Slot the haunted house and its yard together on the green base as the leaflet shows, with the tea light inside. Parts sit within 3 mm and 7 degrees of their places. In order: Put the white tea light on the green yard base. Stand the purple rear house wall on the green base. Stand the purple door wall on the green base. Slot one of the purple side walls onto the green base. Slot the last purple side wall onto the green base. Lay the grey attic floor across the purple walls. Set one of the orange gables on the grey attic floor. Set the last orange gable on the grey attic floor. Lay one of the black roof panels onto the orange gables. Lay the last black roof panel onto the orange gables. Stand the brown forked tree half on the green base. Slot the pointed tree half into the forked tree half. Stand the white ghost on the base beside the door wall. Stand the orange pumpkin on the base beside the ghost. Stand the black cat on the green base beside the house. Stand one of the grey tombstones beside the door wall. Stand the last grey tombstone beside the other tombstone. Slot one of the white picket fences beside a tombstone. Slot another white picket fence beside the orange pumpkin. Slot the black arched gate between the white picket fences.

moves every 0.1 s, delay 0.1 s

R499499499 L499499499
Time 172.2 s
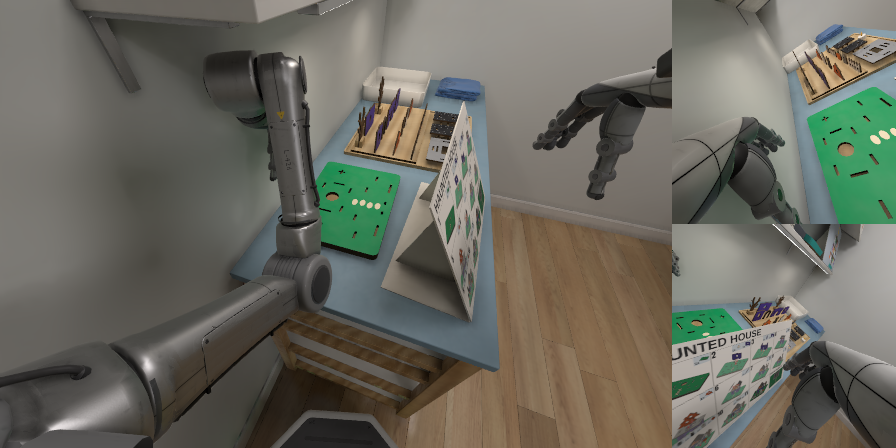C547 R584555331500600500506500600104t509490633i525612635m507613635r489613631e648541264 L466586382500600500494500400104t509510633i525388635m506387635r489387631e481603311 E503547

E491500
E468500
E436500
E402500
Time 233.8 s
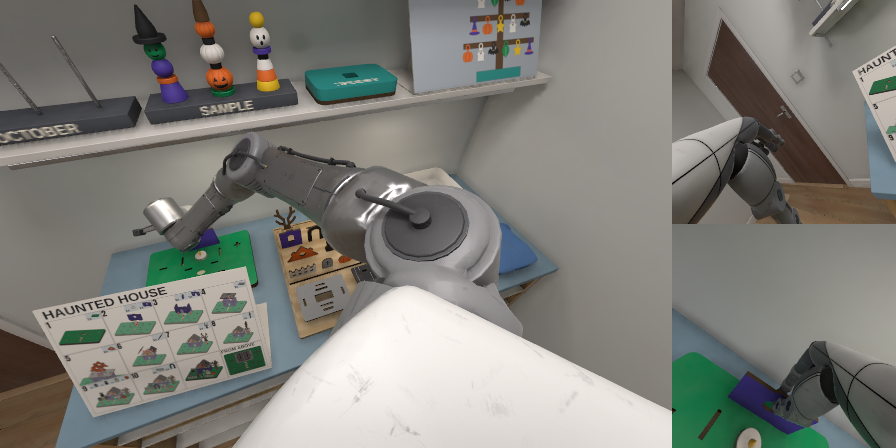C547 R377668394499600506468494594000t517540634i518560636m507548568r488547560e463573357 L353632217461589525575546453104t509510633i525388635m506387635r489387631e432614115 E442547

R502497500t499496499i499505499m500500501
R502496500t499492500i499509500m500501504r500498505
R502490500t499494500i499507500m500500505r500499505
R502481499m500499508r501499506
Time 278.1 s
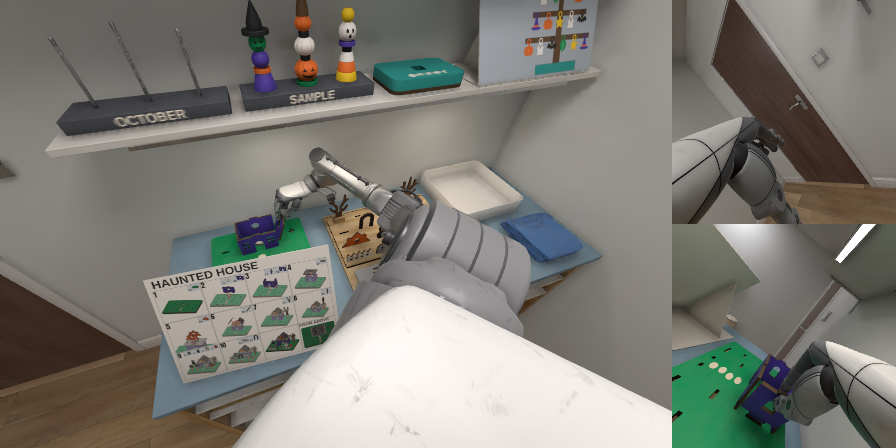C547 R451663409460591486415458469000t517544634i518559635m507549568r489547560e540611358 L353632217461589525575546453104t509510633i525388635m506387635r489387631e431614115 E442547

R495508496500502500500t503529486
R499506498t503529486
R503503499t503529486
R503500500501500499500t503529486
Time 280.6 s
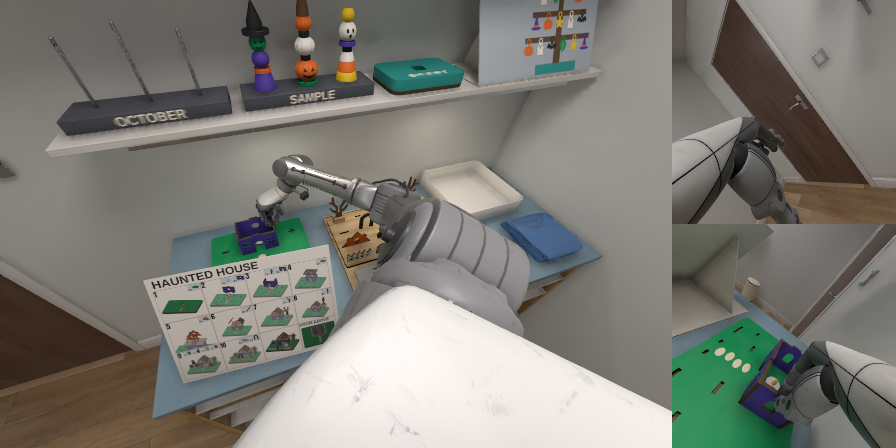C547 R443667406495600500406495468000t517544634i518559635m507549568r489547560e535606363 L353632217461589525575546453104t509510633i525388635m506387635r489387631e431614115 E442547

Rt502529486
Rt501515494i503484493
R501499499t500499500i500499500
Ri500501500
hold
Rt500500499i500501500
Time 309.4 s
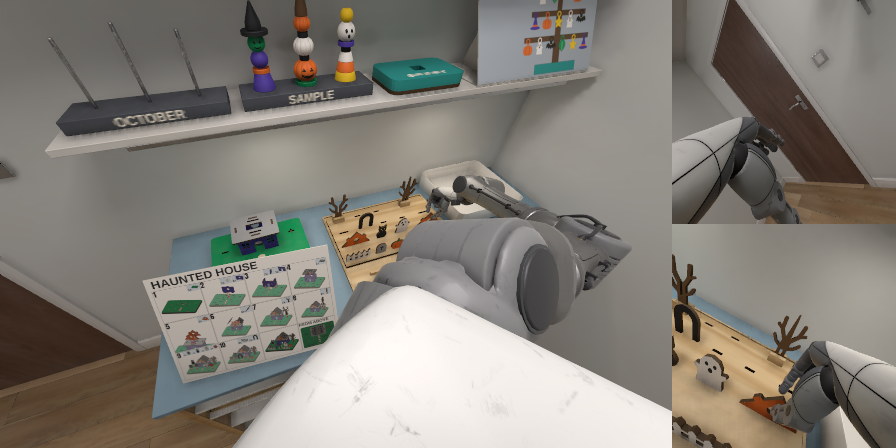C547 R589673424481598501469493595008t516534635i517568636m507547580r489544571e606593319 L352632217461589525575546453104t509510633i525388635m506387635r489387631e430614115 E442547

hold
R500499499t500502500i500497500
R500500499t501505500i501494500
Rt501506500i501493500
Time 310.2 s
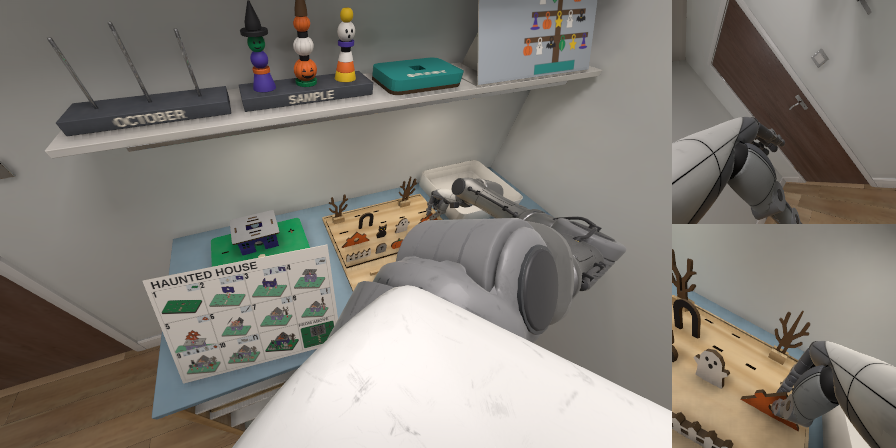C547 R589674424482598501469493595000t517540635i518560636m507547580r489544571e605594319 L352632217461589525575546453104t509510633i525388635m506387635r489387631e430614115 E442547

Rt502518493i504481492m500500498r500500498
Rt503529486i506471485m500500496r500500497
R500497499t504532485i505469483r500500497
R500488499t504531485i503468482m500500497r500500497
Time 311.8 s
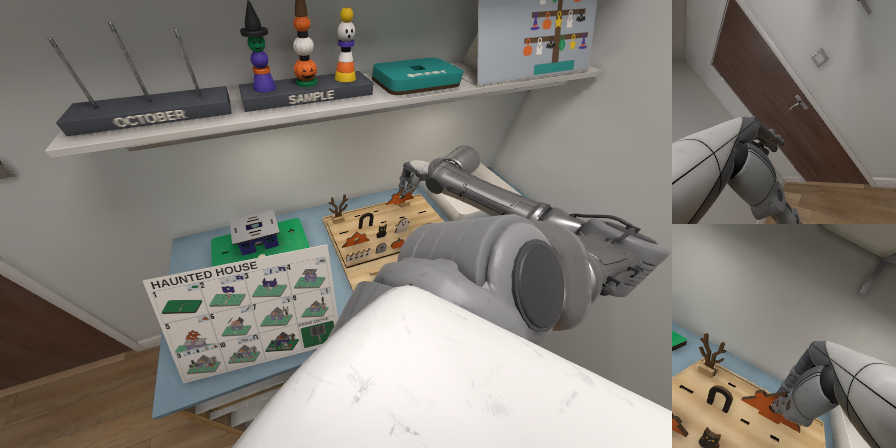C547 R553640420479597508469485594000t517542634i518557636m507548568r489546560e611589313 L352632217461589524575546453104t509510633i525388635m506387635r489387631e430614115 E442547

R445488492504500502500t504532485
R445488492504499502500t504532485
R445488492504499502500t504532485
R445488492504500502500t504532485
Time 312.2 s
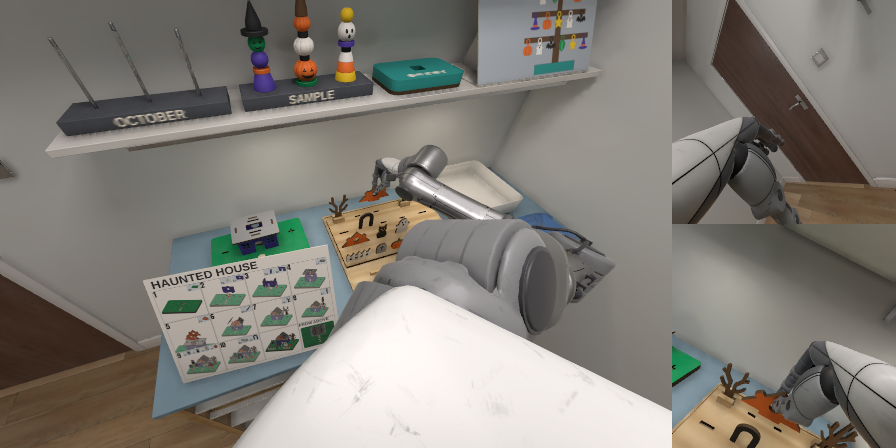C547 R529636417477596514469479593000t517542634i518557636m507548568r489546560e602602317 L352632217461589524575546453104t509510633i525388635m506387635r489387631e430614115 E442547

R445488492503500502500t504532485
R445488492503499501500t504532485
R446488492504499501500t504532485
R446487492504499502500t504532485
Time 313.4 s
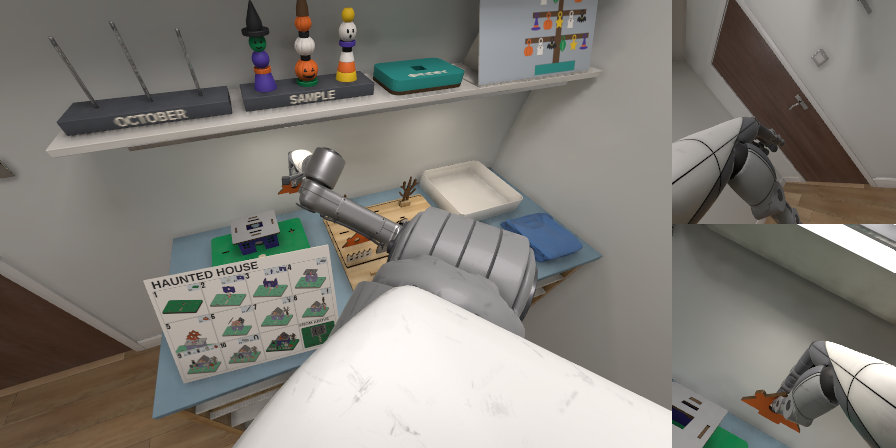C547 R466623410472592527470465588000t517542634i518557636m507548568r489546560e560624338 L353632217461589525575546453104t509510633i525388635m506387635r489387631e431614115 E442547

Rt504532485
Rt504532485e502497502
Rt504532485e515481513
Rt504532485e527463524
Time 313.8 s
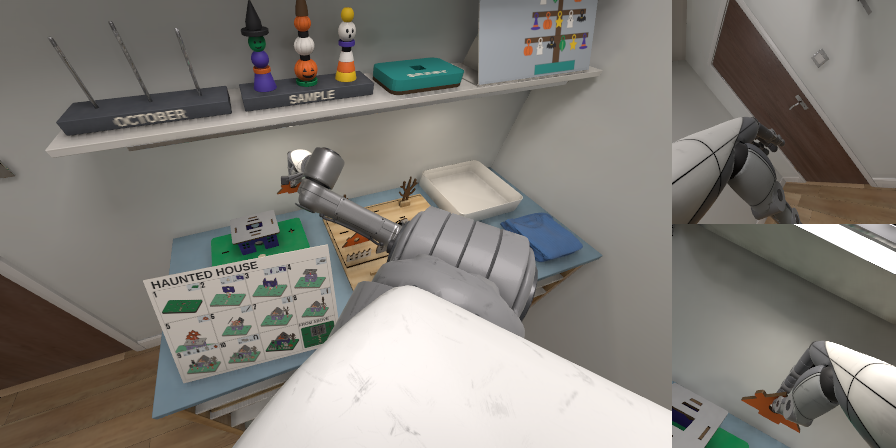C547 R466622410471592527470464589000t517542634i518557636m507548568r489546560e560623339 L352632217461589525575546453104t509510633i525388635m506387635r489387631e431614115 E442547

Rt504532485e529453529
Rt504532485e526448529
Rt504532485e520446528
Rt504532485e515444527
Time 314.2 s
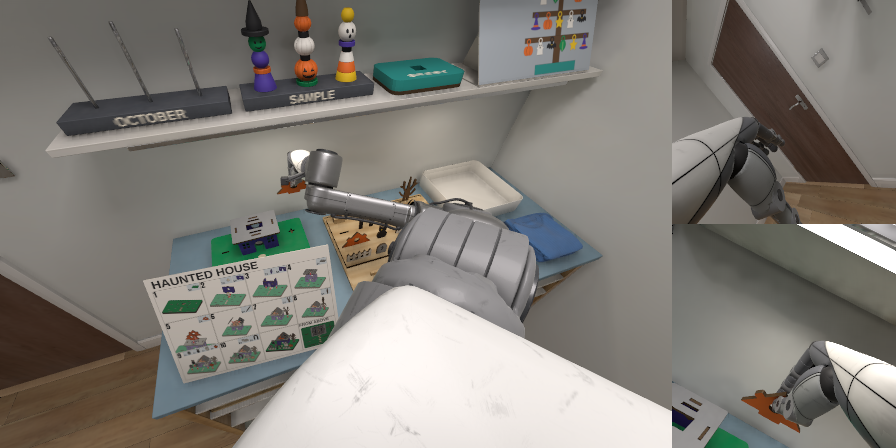C547 R466623410472592528470464588000t517542634i518557636m507548568r489546560e571605349 L352632217461589525575546453104t509510633i525388635m506387635r489387631e431614115 E442547

Rt504532485e509444525
Rt504532485e504443523
R501499499t504532485e499443521
Rt504532485e496446518
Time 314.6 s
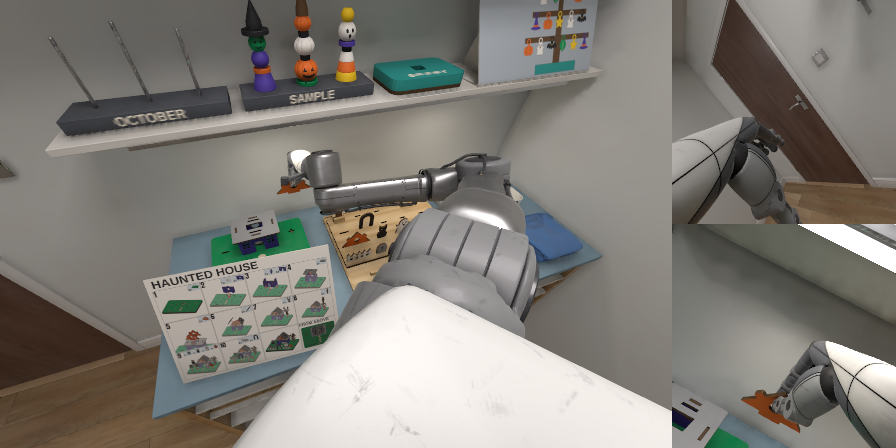C547 R466623410472592528470464588000t517542634i518557636m507548568r489546560e576582360 L352632217461589525575546453104t509510633i525388635m506387635r489387631e431614115 E442547

Rt504532485e490450516
Rt504532485e487453514
Rt504532485e487460511
Rt504532485e488464509
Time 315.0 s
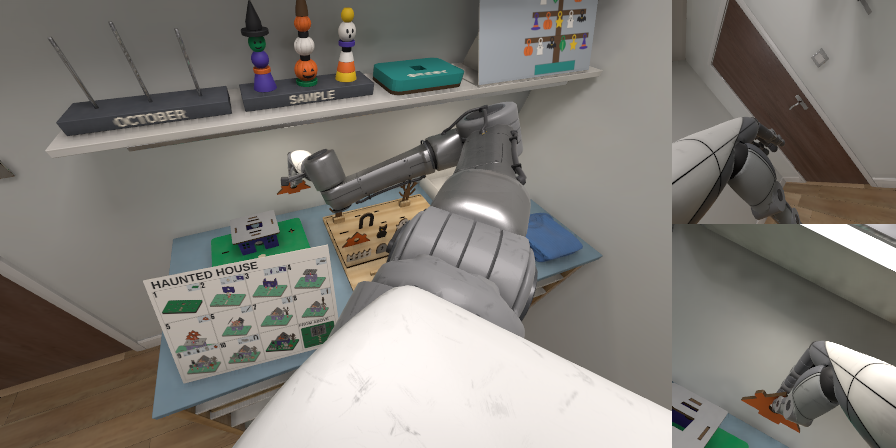C547 R466623410471592528470464588000t517542634i518557636m507548568r489546560e573560367 L352632217461589525575546453104t509510633i525388635m506387635r489387631e431614115 E442547

Rt504532485e488469507
Rt504532485e489476505
Rt504532485e489481504
Rt504532485e489481504
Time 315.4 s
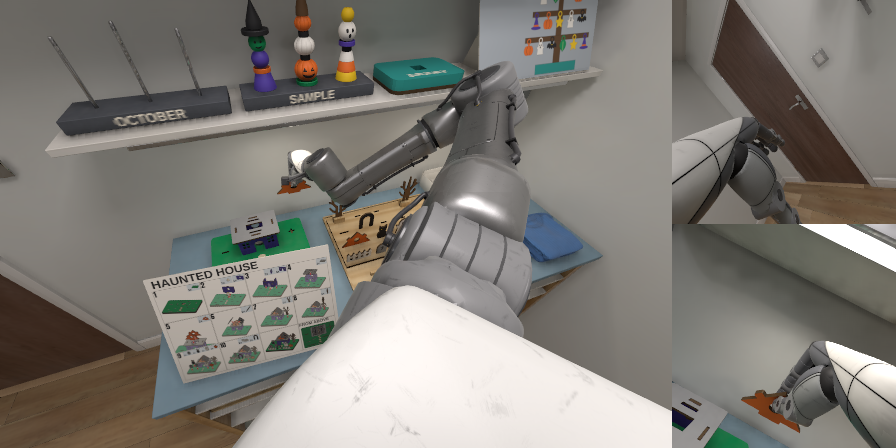C547 R466622410471592528470464588000t517542634i518557636m507548568r489546560e568547369 L352632217461589525575546453104t509510633i525388635m506387635r489387631e431614115 E442547

Rt504532485e490485503
R501499499t504532485e490486503
Rt504532485e490487503
Rt504532485e492489502
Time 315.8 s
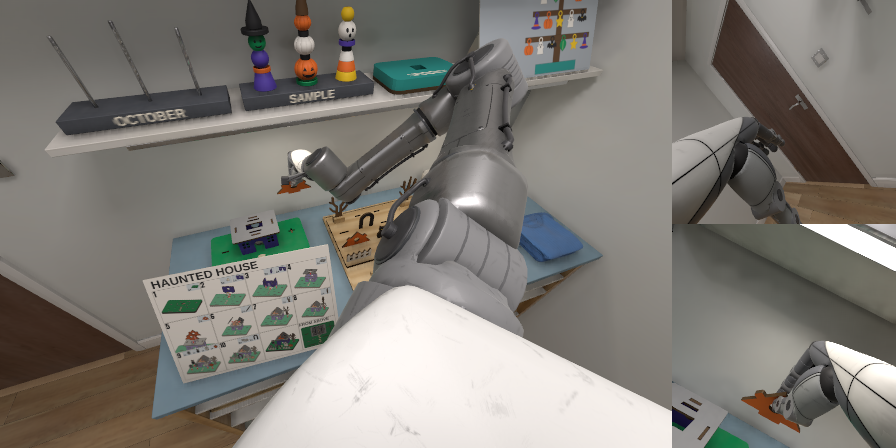C547 R466623410471592528470464588000t517542634i518557636m507548568r489546560e564540371 L352632217461589525575546453104t509510633i525388635m506387635r489387631e431614115 E442547

Rt504532485
Rt504532485
Rt504532485
Rt504532485
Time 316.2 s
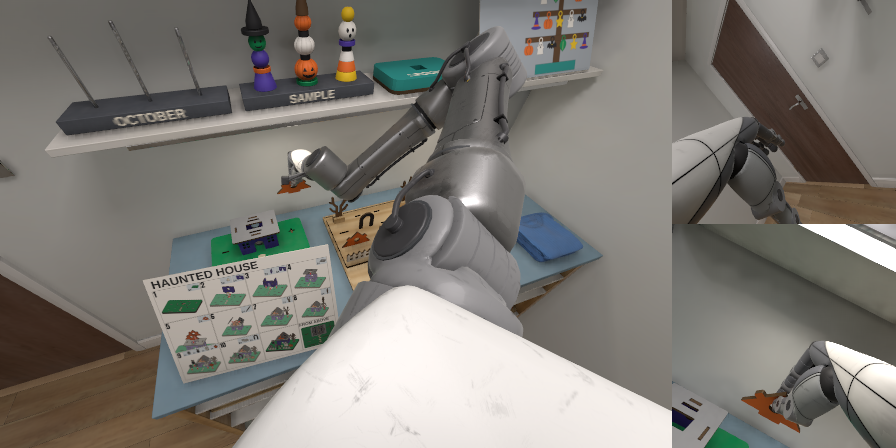C547 R466622410471592527470464588000t517542634i518557636m507548568r489546560e562537371 L352632217461589525575546453104t509510633i525388635m506387635r489387631e431614115 E442547

Rt504532485
Rt504532485
R490504497t504532485
R477510495t504532485e478517511
R465516494501500500500t504532485
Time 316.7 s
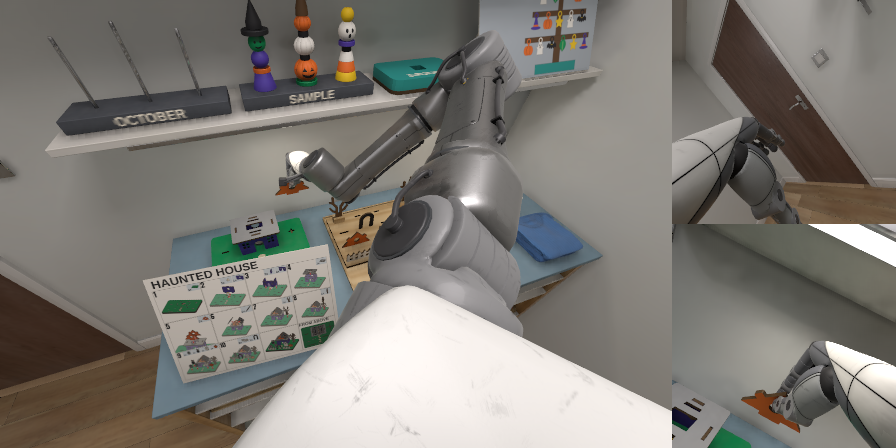C547 R463624409471592527470464588000t517542634i518557636m507548568r489546560e560539372 L352632217461589525575546453104t509510633i525388635m506387635r489387631e430614115 E442547

R457519494502499500500t504532485
R454521492503499501500t504532484
R453520491503499502500t504532484
R454521491503499502500t504532485
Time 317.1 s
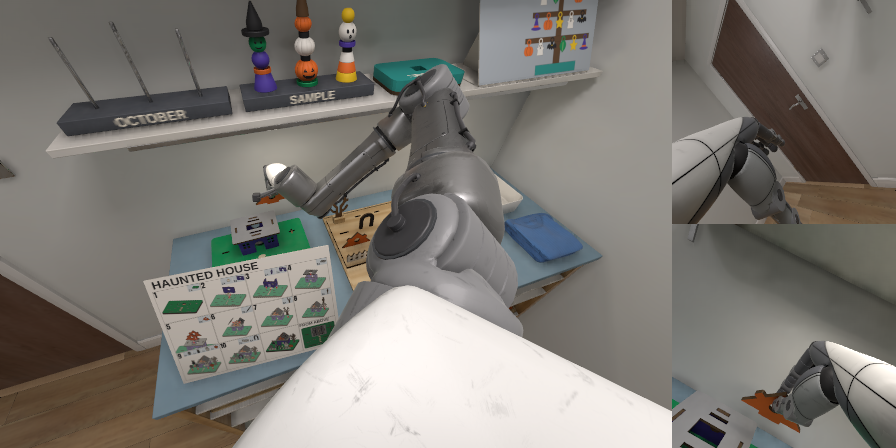C547 R445633407470591529469462587000t517542634i518557636m507548568r489546560e547552377 L353632217461589524575546453104t509510633i525388635m506387635r489387631e431614115 E442547

R456522492503499502500t504532485e458534503
R468523494t504532485e466529500
R481524496t504532485e477524498
R493519498t504532485e488516498
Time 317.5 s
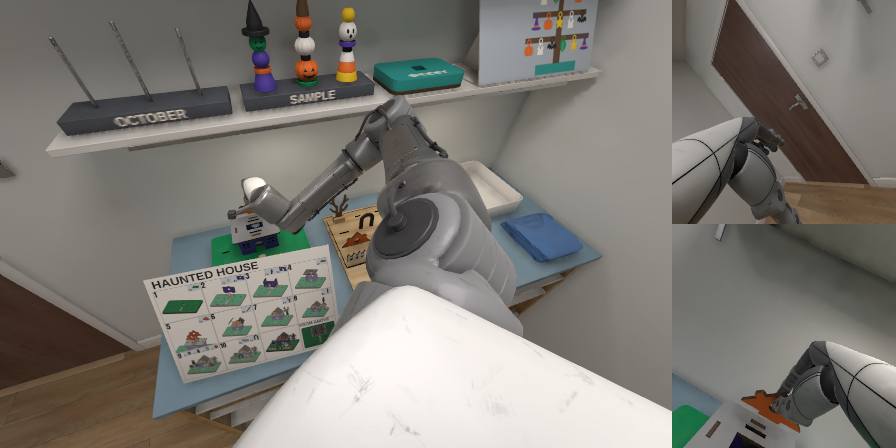C547 R429643404469590531469459586000t517542634i518557636m507548568r489546560e531566379 L353632217461589525575546453104t509510633i525388635m506387635r489387631e432614115 E442547

R500510499t504532485
R502503499t504532485
R501500499t504532485
Rt504532485
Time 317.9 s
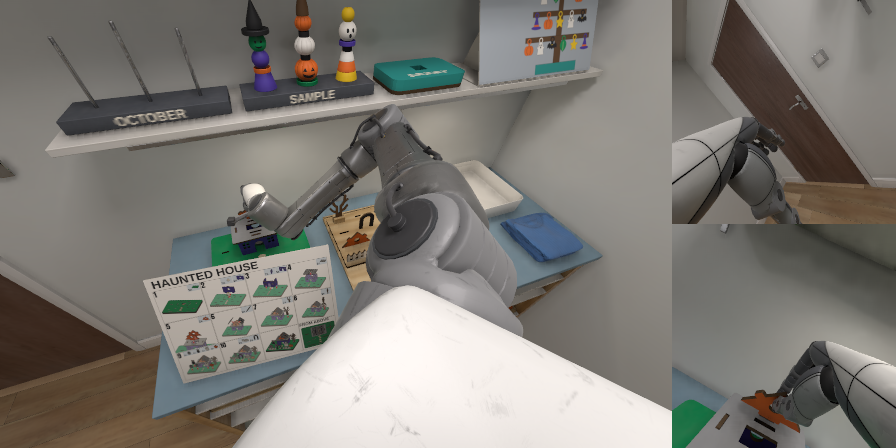C547 R427647404468589531469459586000t517542634i518557636m507548568r489546560e528570378 L353632217461589525575546453104t509510633i525388635m506387635r489387631e431614114 E442547

R500499500501500500500t504532485
R501499500t504532485
Rt504532485
Rt504532485
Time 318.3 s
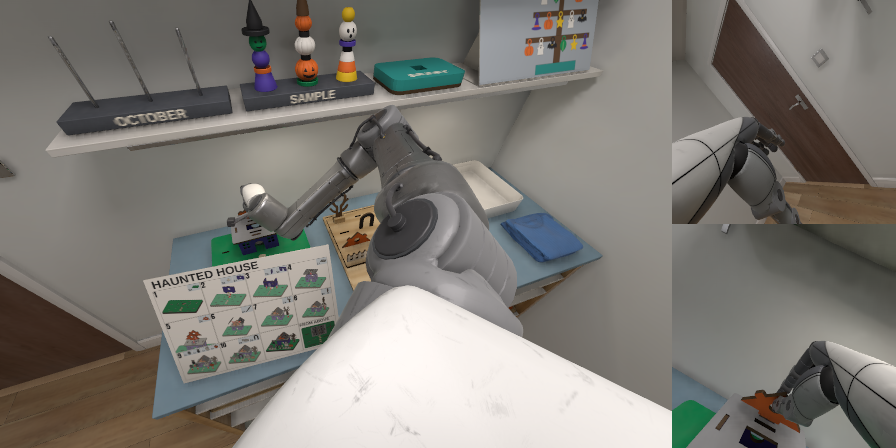C547 R427647404468589532469458585000t517542634i518557636m507548568r489546560e528570378 L353632217461589525575546453104t509510633i525388635m506387635r489387631e431614115 E442547

Rt504532485
R501499499t504532485
R502499499t504532485
Rt504532485
Rt504532485
Rt504532485
Rt504532485
R501501499t504532485
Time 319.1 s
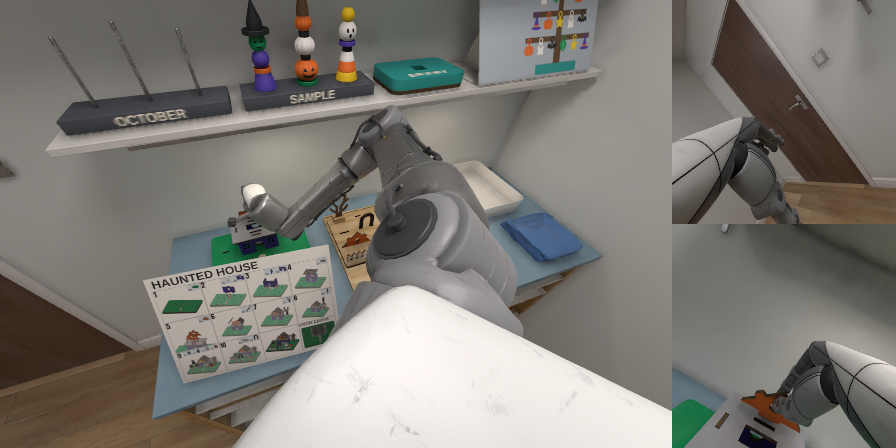C547 R428647404468589532469458585000t517542634i518557636m507548568r489546560e528570378 L353632217461589525575546453104t509510633i525388635m506387635r489387631e431614115 E442547

R501505499t504532485
R501507498500500501500t504532485
R501506497t504532485
R502503496t504532485
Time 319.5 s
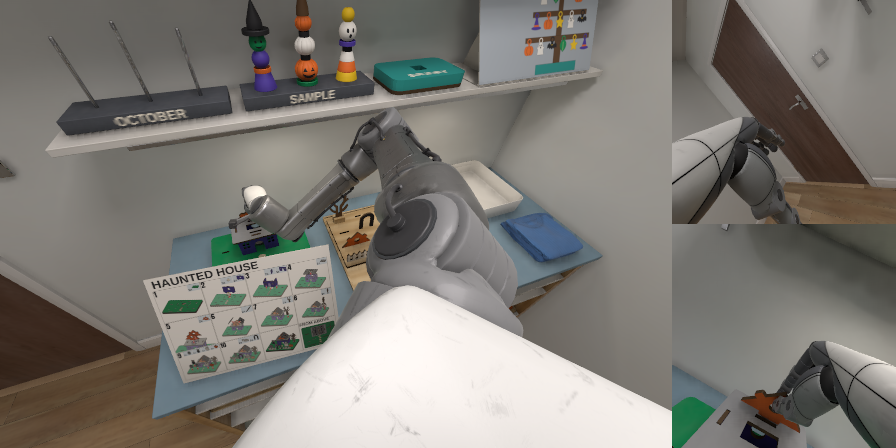C547 R428649404468589532469458585000t517542634i518557636m507548568r489546560e528572378 L353632217461589525575546453104t509510633i525388635m506387635r489387631e431614115 E442547

R502501496499500500500t504532485
R501500498496500498500t504532485
R500499503491500496500t504532484
R498497507487500495500t504532484
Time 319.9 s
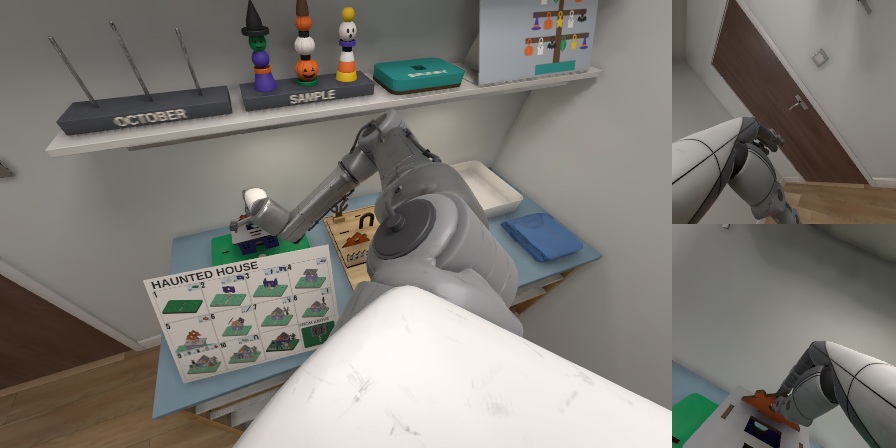C547 R428651403469590530469460586000t517542634i518557636m507548568r489546560e528572378 L353632217461589525575546453104t509510633i525388635m506387635r489387631e431614115 E442547

R498497508486500495500t504532485
R498498508487500496500t504532485e494484503
R498499507489500496500t504532485
R499500506492500497500t504532484
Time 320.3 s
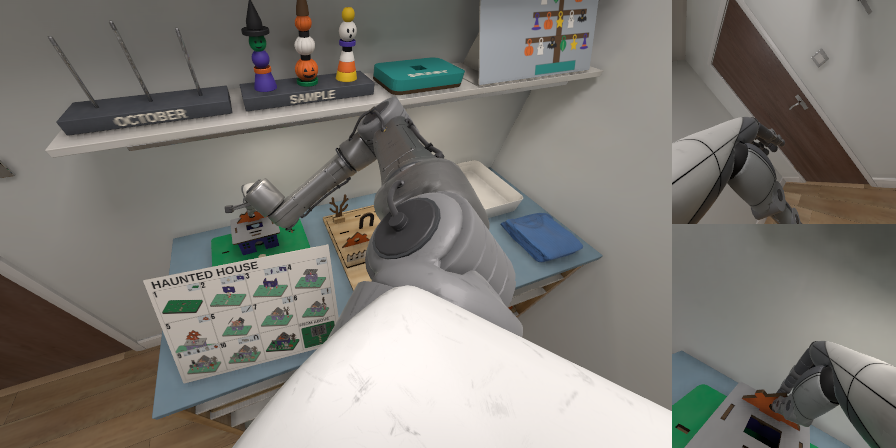C547 R427651406475596512467480592000t517541634i518557636m507548568r489546560e527566379 L353632217461589525575546453104t509510633i525388635m506387635r489387631e431614115 E442547

Rt504532484
R501498500t504532485
Rt504532485
Rt504532485
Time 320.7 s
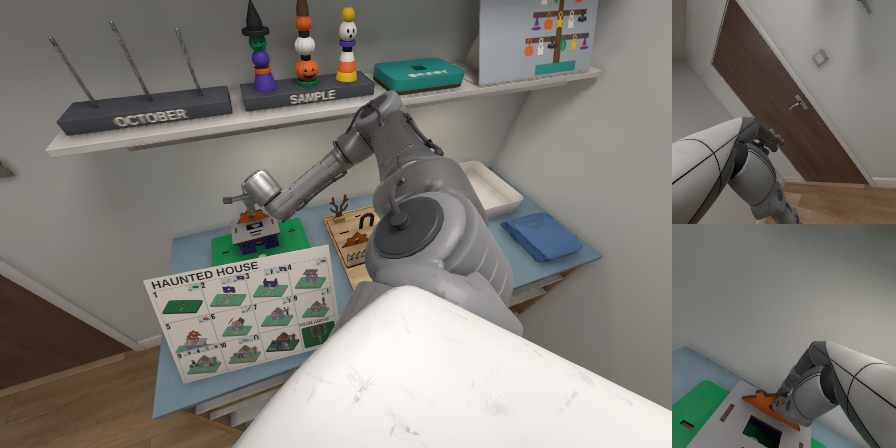C547 R427651407477597505466487593000t517541634i518557636m507548568r489546560e526564380 L353632217461589525575546453104t509510633i525388635m506387635r489387631e431614114 E442547

Rt504532485
Rt504532484i506470484
R500499500499500499500t504532484
R499500503495500497500t504532485
R499501504493500496500t504532485
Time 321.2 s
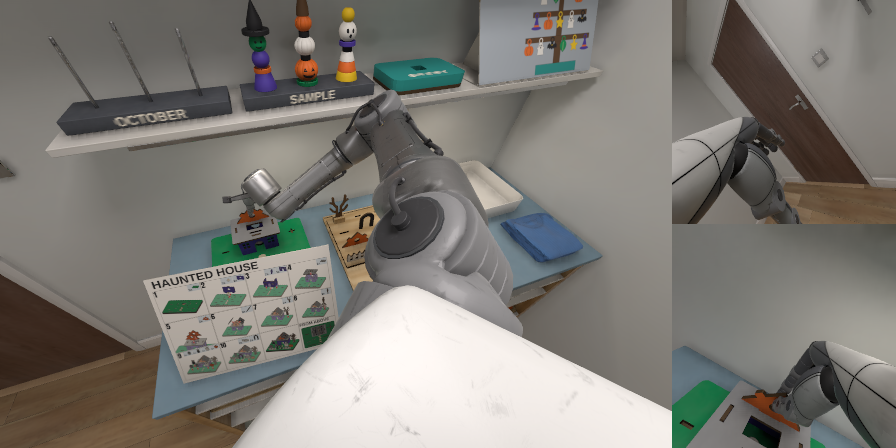C547 R426651407478598504466489593000t517541634i518557636m507548568r489546560e525564380 L353632217461589525575546453104t509510633i525388635m506387635r489387631e431614114 E442547

R500501502t504532485
Rt504532484
Rt504532484
Rt504532484
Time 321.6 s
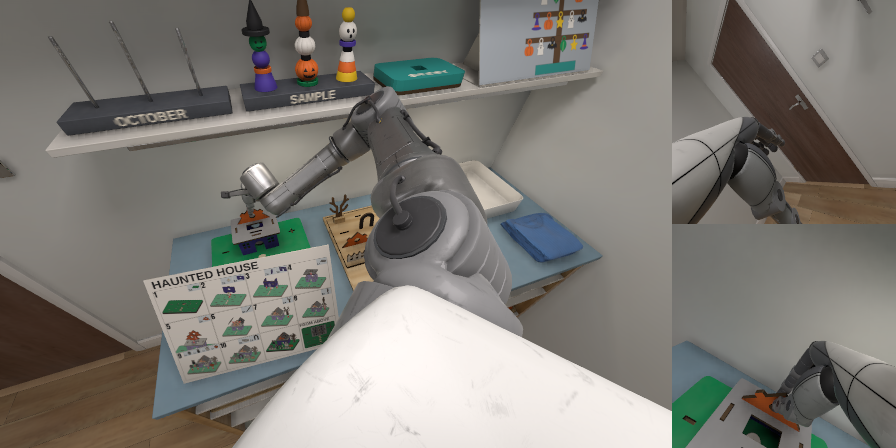C547 R426652408481598498466495594000t517541634i518557636m507548568r489546560e524562380 L353632217461589525575546453104t509510633i525388635m506387635r489387631e431614114 E442547

Rt504532485
Rt503532485
Rt502520492i504481492
Rt500504499i500497499
Rt500499500i500501500
hold
Ri500500499
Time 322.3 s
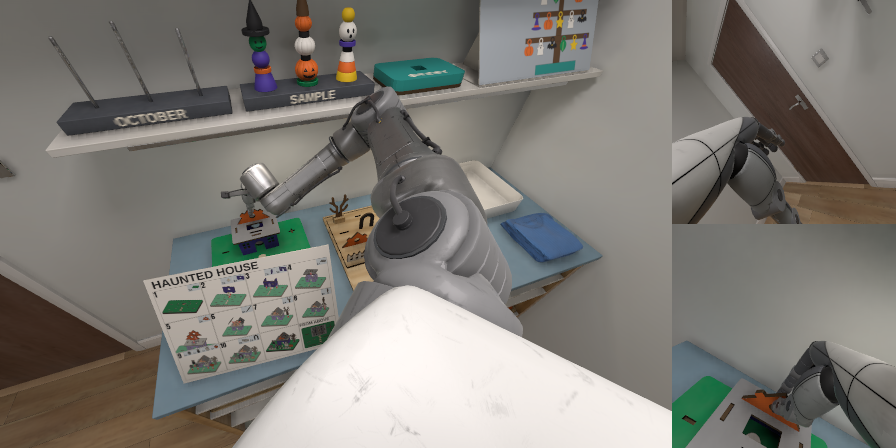C547 R426652408481598499466495594000t517540635i517559636m507548568r489546560e524562380 L353632217461589525575546453104t509510633i525388635m506387635r489387631e431614115 E442547

Rt500500499i500501500
R501498499t500497499i500504499
R501496499t499493499i499509499m500501503r500498504
R501492499t499493500m500500505r500497507
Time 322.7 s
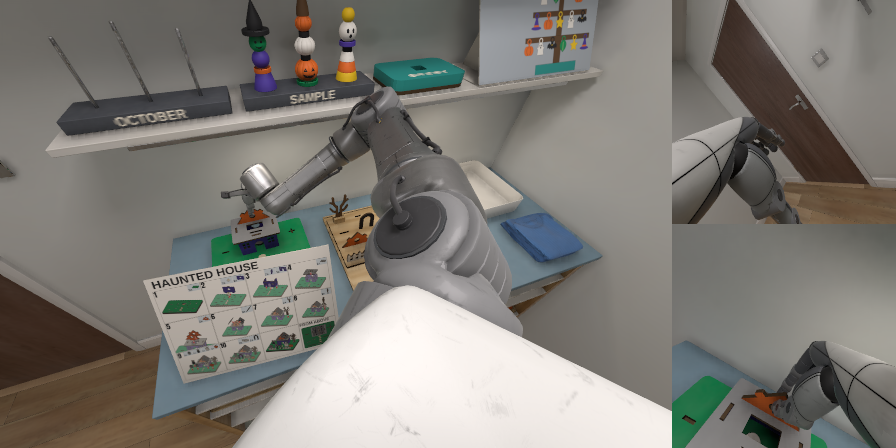C547 R426652408481598498466495594000t517538634i518560636m507548568r489546560e524562380 L353632217461589525575546453104t509510633i525388635m506387635r489387631e431614114 E442547

R501484499t499497501i499505501m500499505r500497507
R504480499m500498507r500499506
R511484498m500499506r500500504
R522494495m500500505r500501503e515489500
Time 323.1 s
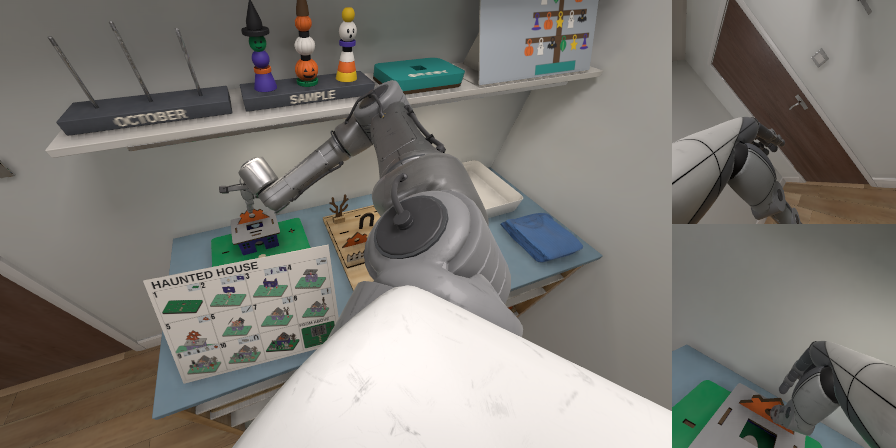C547 R427647408481598499466495594009t516533634i517568636m507547574r489543568e526559380 L353632217461589525575546453104t509510633i525388635m506387635r489387631e431614114 E442547

R533503493500500498500r500500502
R542508492501500497500m500500502r500500501
R547511491501501496500
R549512490502501495500
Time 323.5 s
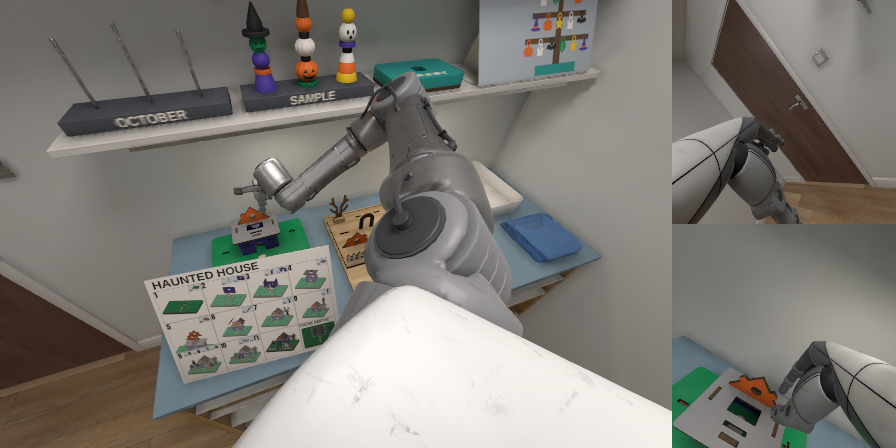C547 R440648406483599500466495594008t516533635i517568636m507547579r489543571e535555380 L353633217461589525575546453104t509510633i525388635m506387635r489387631e432614115 E442547

R549513489502500494500
R549513490502500493500e521492496
R549512491502500493500e520491495
R550511491503500493500e520492494
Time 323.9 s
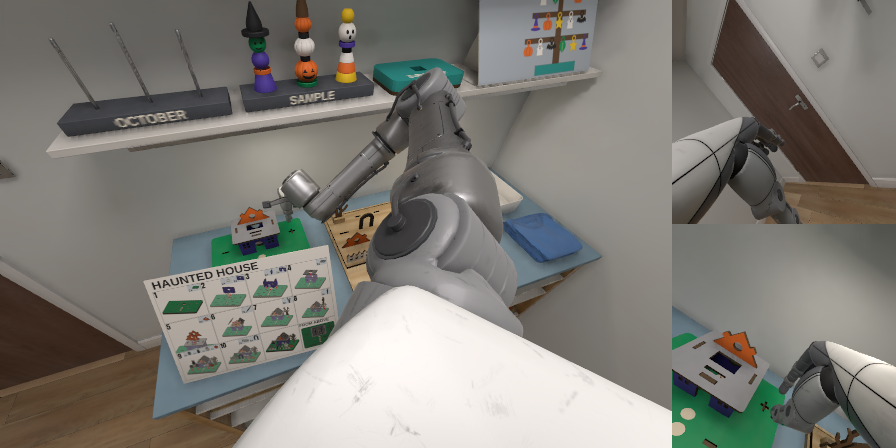C547 R461653402492600503466494594008t516533635i517568636m507547580r489543571e546552378 L353632217461589525575546453104t509510633i525388635m506387635r489387631e431614115 E442547

R551510492503501493500
R551508493502501493500
R551506495502501493500
R551504497502500493500
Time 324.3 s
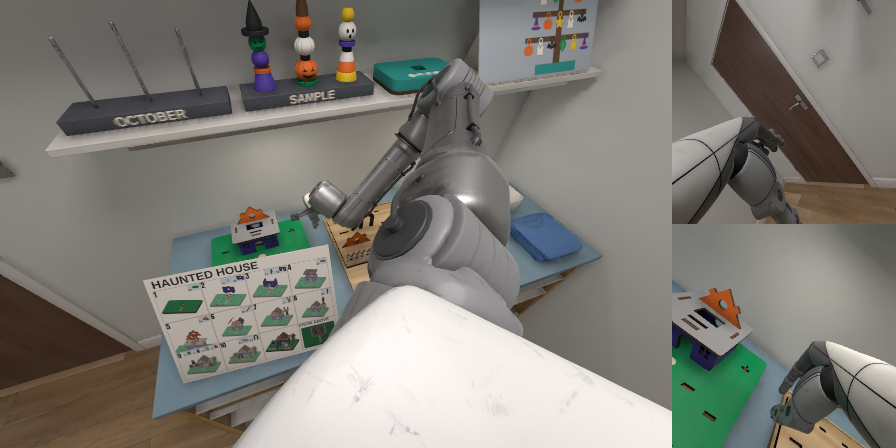C547 R483657399502600507467494594008t516533635i517568636m507547580r489543571e556548375 L352632217461589525575546453104t509510633i525388635m506387635r489387631e431614115 E442547

R552503499502500494500
R551502499502501494500
R547501500502501495500
R540503500
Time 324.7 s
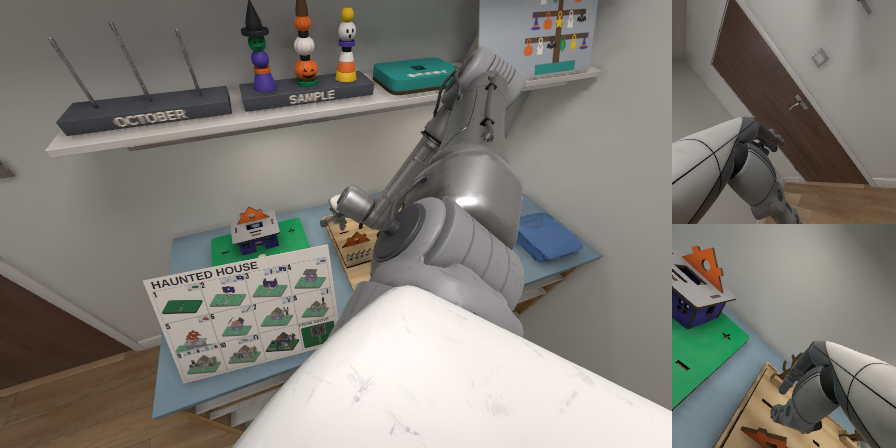C547 R505659399511599511467493594008t516533635i517568636m507547580r489543571e564543371 L352632217461589525575546453104t509510633i525388635m506387635r489387631e431614115 E442547

R528509500501500498500
R516511499
R506509499
R502504499
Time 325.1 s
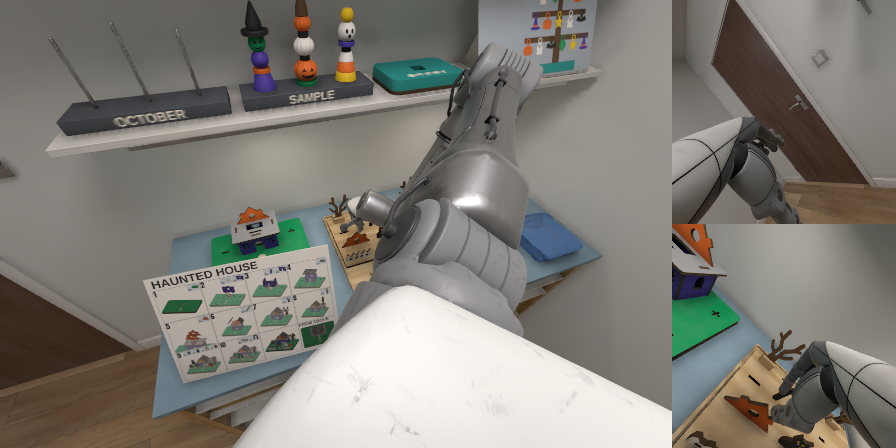C547 R517662399514598512466493594008t516533635i517568636m507547580r489543571e567541369 L352632217461589525575546453104t509510633i525388635m506387635r489387631e430614115 E442547

R500501499
R500500499
hold
hold
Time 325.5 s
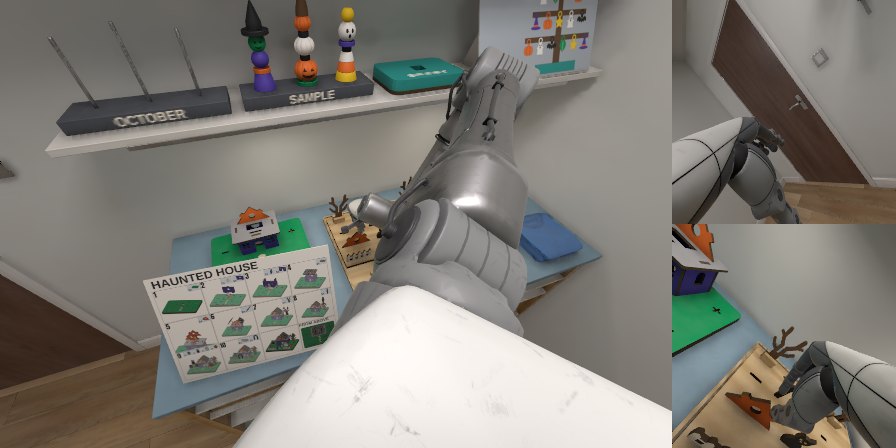C547 R518664399514598512467493594008t516533635i517568636m507547580r489543571e567542369 L352632217461589525575546453104t509510633i525388635m506387635r489387631e431614115 E442547

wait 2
R500510499
R500521500e491517506
R500524500
R499519500
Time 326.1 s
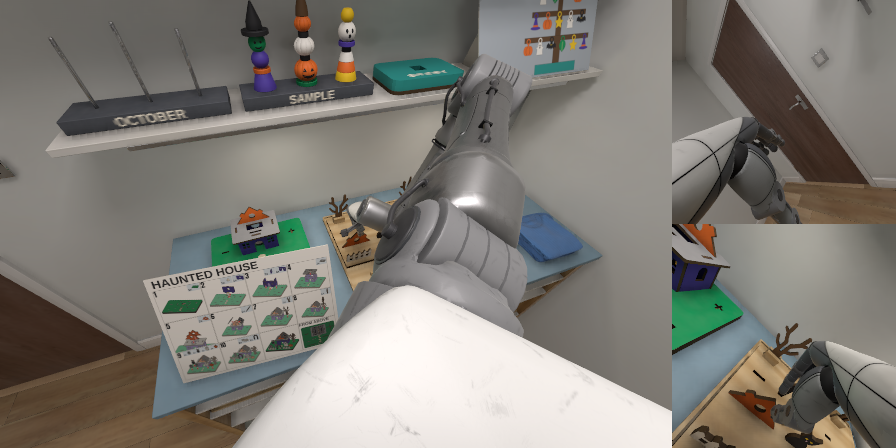C547 R518668399514598512467493594008t516533635i517568636m507547580r489543571e565546371 L352632217461589525575546453104t509510633i525388635m506387635r489387631e430614115 E442547

R501511498
hold
hold
hold
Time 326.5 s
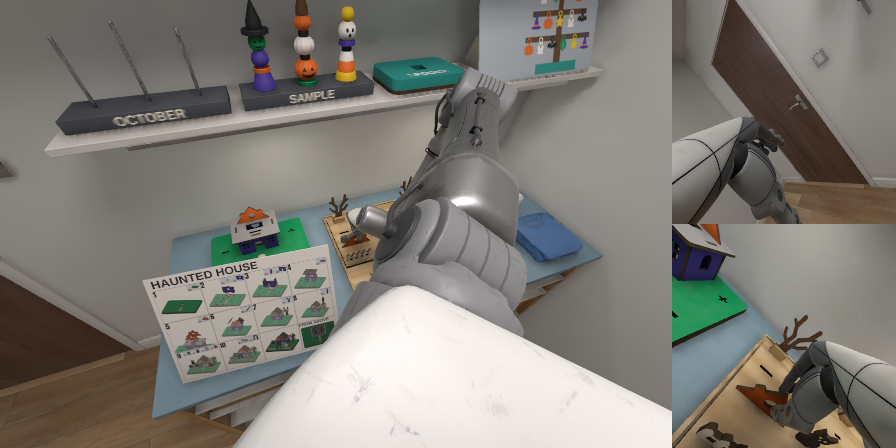C547 R518674399514598512467493594008t516533635i517568636m507547580r489543571e564551371 L352632217461589524575546453104t509510633i525388635m506387635r489387631e431614114 E442547

hold
R500499500
R500499500
R500499500
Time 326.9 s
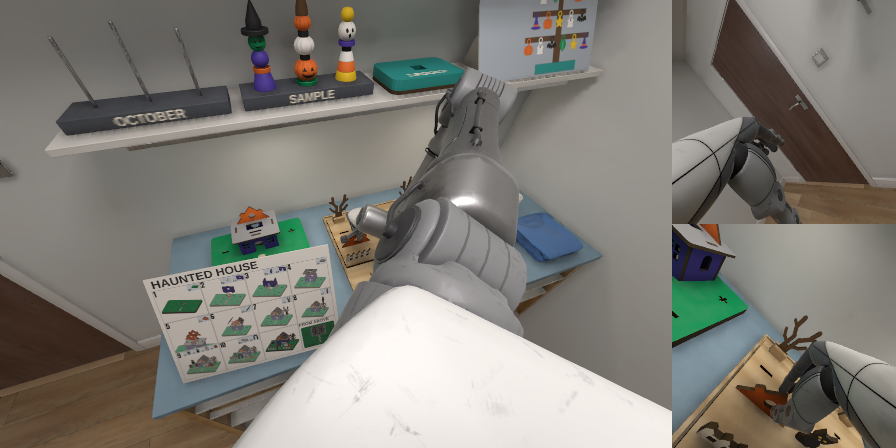C547 R517674399514598512467493594008t516533635i517568636m507547580r489543571e564551371 L352632217461589525575546453104t509510633i525388635m506387635r489387631e431614115 E442547

hold
R500499499
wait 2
Rt501504500i501495500
R501500499t501506500i501494500
Ri501494500
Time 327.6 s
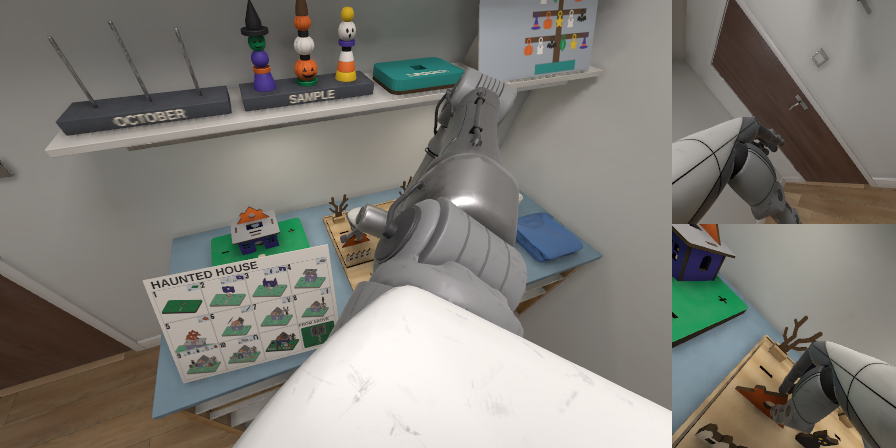C547 R517674399514598512467493594007t516534635i517567636m507547580r489543571e564551372 L352632217461589525575546453104t509510633i525388635m506387635r489387631e431614115 E442547

Rt501505500i500494500
R500499499t501505500i500494500
Rt501505500i501494499
Rt500506498i501492497
